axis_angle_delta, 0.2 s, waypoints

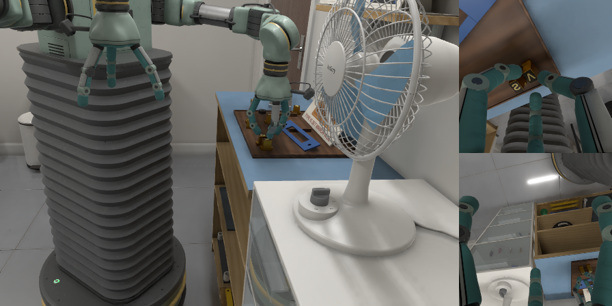R 384 -242 199, 0 0 -100, 0 100 0, 142, tips 0 -82 147, 71 41 147, -71 41 147. L 563 88 64, 0 0 -100, 65 -76 0, 30, tips 0 12 146, 24 -14 147, -25 -14 147. Base. Camera 950 -710 391, -49 77 -41, 83 55 5

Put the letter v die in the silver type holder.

right position: 0.0 0.0 0.0; rotation: -0.91 0.41 0.07 0.1
left position: -0.1 0.0 -2.2; rotation: 0.00 -0.25 0.97 2.5; gripper: 3.0; thumb: 0.0 0.0 0.0; index: 0.1 0.0 0.0; middle: 0.0 0.0 0.0
base: 0.0 0.0 0.0
